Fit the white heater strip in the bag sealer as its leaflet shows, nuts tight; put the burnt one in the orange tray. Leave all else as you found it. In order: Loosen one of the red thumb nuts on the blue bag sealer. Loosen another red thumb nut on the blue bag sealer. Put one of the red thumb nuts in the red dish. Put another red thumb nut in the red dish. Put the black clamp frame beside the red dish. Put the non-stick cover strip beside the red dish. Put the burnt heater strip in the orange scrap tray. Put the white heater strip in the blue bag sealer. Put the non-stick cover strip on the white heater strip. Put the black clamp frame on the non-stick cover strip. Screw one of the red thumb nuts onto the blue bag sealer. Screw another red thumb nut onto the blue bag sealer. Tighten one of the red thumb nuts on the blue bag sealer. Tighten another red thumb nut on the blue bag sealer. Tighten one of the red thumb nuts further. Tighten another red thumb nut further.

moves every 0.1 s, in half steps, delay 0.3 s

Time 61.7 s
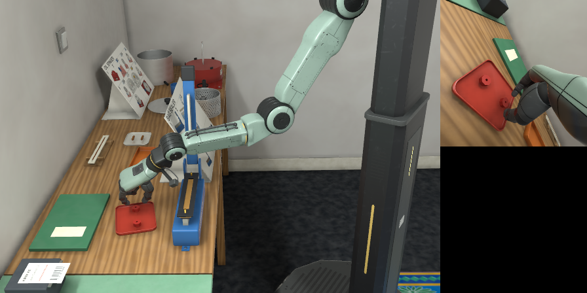C527 R421720586487593535403495476021t520527649i520584650m508552589r486549579e540656602

hold
Rt500499500i500501500m500500501
Rt500490502i501512502m499501512
Rt500475502i503526502m498515539
Rt500465500i507534500m499550556
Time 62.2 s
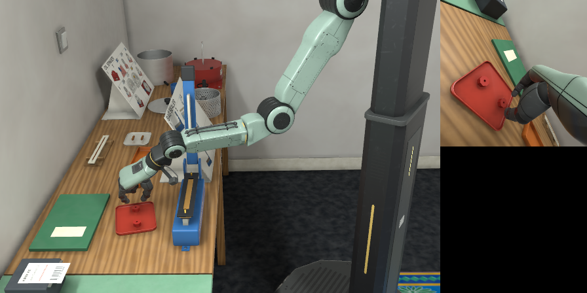C527 R421719585487593536403496476020t519529649i520584650m508553590r486549579e540656602

Rt500468497i510529497m499567546
Rm502551521
Ri504507498m502529502
Rt500497499m502512499
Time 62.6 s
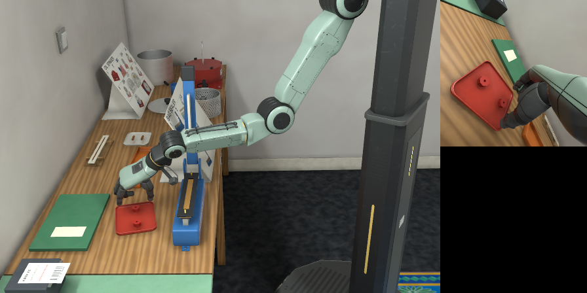C527 R421719585487593536403496476078t519501651i525614652m506580640r486549579e540656602

hold
R504492499t500503501i500494501m500493500
R506474499498500500500t500507501i500491501m500488500
R521456498496502499500t500510501i500489500m500488500
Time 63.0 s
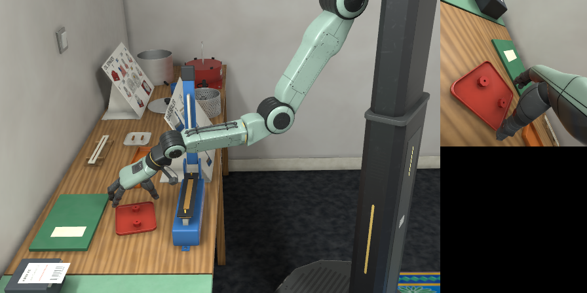C527 R421719585487593536403496476115t519488648i531625649m508625650r486549579e540656602

R542444494490506498500t500511500i500490500m500490500
R559442489486508497500t500510500i500490500m500491500
R578448484480510496500t500510500i500489500m500489500
R593458481476514496500t500511500i500489500m500489500
